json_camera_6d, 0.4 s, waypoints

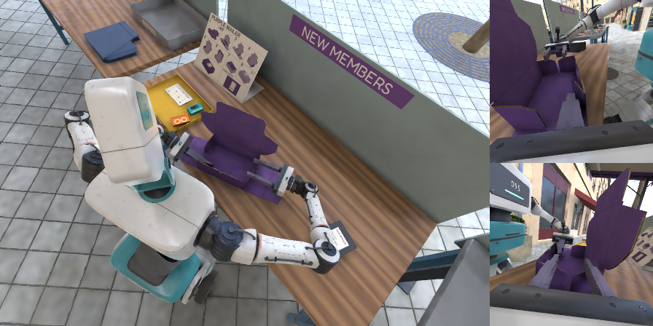R 36 20 1034, -91 -39 18, 42 -77 48, 63. L -171 6 1083, 81 55 21, -41 78 -48, 0. Base. Camera 986, 10 -49 -86
{"right": {"position": [0.036, 0.020, 1.034], "rotation": [0.049, -0.505, -0.862, 0.422, -0.772, 0.476], "gripper": 0.063}, "left": {"position": [-0.171, 0.006, 1.083], "rotation": [0.429, -0.304, -0.851, -0.406, 0.777, -0.482], "gripper": 0.000}, "base": [0.000, 0.000, 0.000]}

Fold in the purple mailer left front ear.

{"right": {"position": [0.036, 0.025, 1.046], "rotation": [0.035, -0.524, -0.851, 0.423, -0.764, 0.488], "gripper": 0.065}, "left": {"position": [-0.217, -0.026, 1.094], "rotation": [0.431, -0.307, -0.849, -0.405, 0.775, -0.485], "gripper": 0.000}, "base": [0.000, 0.000, 0.000]}
